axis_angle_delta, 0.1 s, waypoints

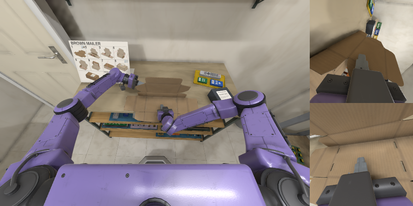R 489 -48 871, 85 15 -50, 12 -99 -9, 0. L 590 56 963, -22 -93 -30, -7 -29 95, 0. Base. Head 0 57. Camera 118 0 1499, 54 0 -84, 0 -100 0

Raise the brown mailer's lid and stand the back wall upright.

right position: -0.1 -0.1 -0.8; rotation: 0.04 1.00 0.00 1.9; gripper: 0.0
left position: 0.0 -1.4 -4.0; rotation: 0.92 -0.26 -0.29 15.2
head: 0.1 -0.2
